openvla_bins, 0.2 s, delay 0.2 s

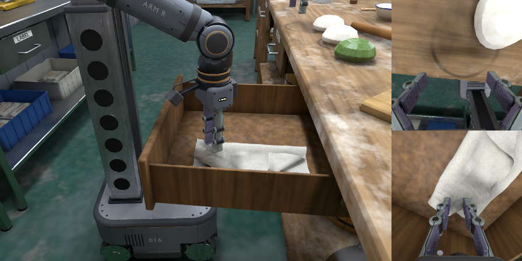R 39 22 669, 3 84 54, 41 49 -77, 25. L 361 -429 1065, 2 84 54, 1 54 -84, 106. Camera 1079, -3 -84 -54

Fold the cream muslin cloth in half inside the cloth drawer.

126 130 126 127 105 113 65 128 128 128 128 128 128 255
